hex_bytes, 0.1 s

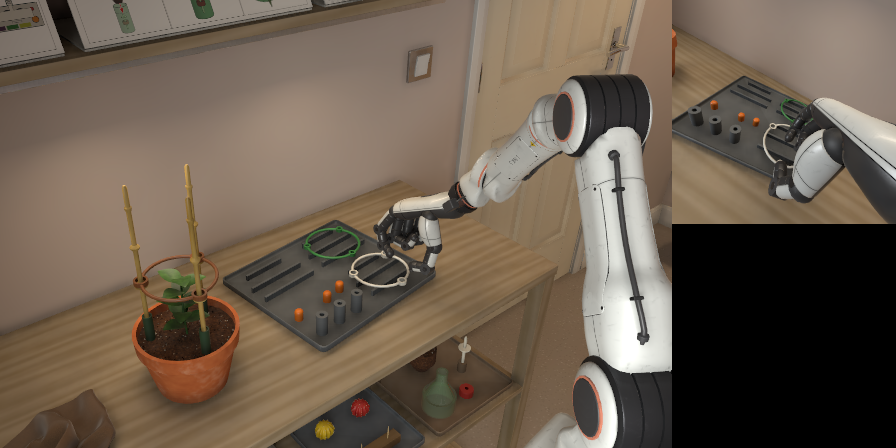R 144 813 1163, -22 97 -15, -72 -6 70, 25, tips 23 34 155, 24 98 156, 9 62 105, -14 57 94, -31 55 84. Camera 887, 1 52 85, 100 -1 0

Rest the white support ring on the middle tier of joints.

7D27FA850800800800D0D800800800800800800800800800800800800800800800
